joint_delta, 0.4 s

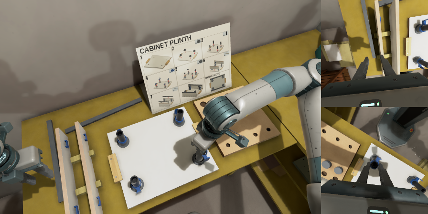R joints 98 35 -83 132 -78 94 76, 427 -120 128, 0 0 -100, -37 93 0, 32. L joints 131 63 -124 108 107 -88 39, 532 423 168, 0 0 -100, 0 -100 0, 44. Torso joints 605. Base. Camera 245 114 817, 50 -19 -84, -37 -93 -1

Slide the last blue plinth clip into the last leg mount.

R481503477509466484501500 L499499500499499501500500 T501 B500500500
